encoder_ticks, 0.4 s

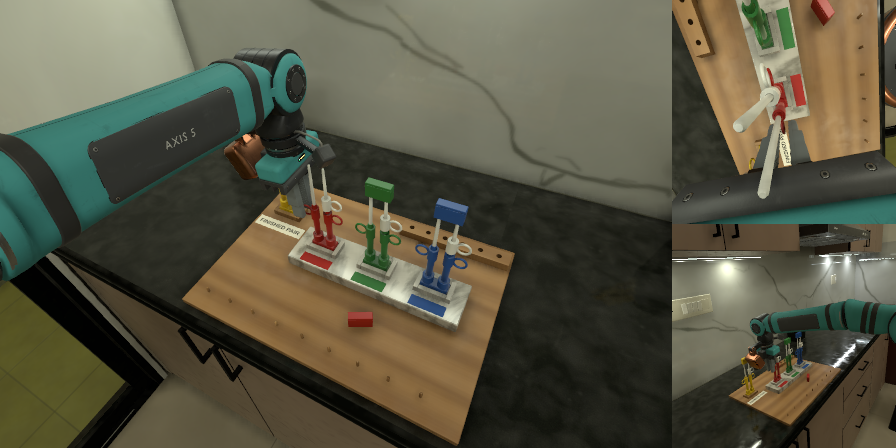R joints 14 11 89 -6 80 -86, 742 -191 125, -3 -10 -99, -96 28 1, 14. Camera 286 -381 587, 66 19 -72, 22 -97 -6
2206,2174,3063,1981,2960,1064,14

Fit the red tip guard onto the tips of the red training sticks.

2206,2172,3060,1981,2964,1063,14
